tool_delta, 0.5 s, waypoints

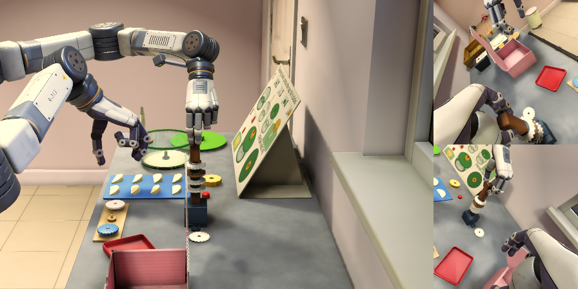R -199 470 1238, 0 100 0, 90 0 44, 58, tips 15 10 124, 24 83 126, 6 83 125, -10 40 66, -21 39 60. L -51 509 1468, 0 100 2, -2 -2 100, 18, tips 15 -30 123, 23 -63 125, 6 -64 124, -10 -43 56, -22 -42 51. Base. Camera 736, 0 34 94, 100 0 0

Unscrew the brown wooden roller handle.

R500500500500500500501t500500500i500500500m500500500r500500500l501500500 L501499500502501396485t502482494i499508498m499509496r499500500l501501501
